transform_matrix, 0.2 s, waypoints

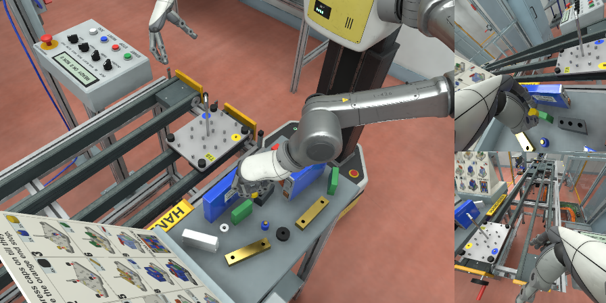R 564 -228 173, -26 46 -85, 96 -1 -30, 104, tips 9 -10 133, 25 112 135, 7 113 135, -11 113 131. L 710 267 115, 0 0 -100, -75 66 0, 12, tips 16 -35 134, 25 -63 136, 6 -64 135, -11 -47 60. Base. Camera 1049 573 815, -41 -48 -78, -77 64 0
right matrix: 0.149 0.955 -0.256 0.564 0.886 -0.014 0.464 -0.228 0.439 -0.295 -0.848 0.173; gripper: 0.104; thumb: 0.009 -0.010 0.133; index: 0.025 0.112 0.135; middle: 0.007 0.113 0.135; ring: -0.011 0.113 0.131
left matrix: -0.663 -0.749 0.003 0.710 -0.749 0.663 0.001 0.267 -0.003 -0.001 -1.000 0.115; gripper: 0.012; thumb: 0.016 -0.035 0.134; index: 0.025 -0.063 0.136; middle: 0.006 -0.064 0.135; ring: -0.011 -0.047 0.060
base: 0.000 0.000 0.000

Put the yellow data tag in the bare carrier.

right matrix: 0.148 0.955 -0.255 0.564 0.886 -0.014 0.463 -0.228 0.439 -0.295 -0.849 0.173
left matrix: -0.714 -0.700 0.002 0.686 -0.700 0.714 0.001 0.226 -0.002 -0.001 -1.000 0.132; gripper: 0.000; thumb: 0.017 -0.055 0.127; index: 0.024 -0.054 0.132; middle: 0.006 -0.053 0.130
